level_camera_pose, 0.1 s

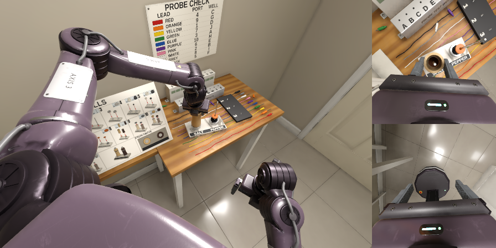R 221 588 154, 0 100 0, 84 0 -55, 110. L 52 548 546, 10 89 44, 97 0 -24, 48. Base. Head 33 49. Camera 678, 0 76 65, 100 0 0
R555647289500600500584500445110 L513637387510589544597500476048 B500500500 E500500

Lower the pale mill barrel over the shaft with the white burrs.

L513637387511589544597500476060
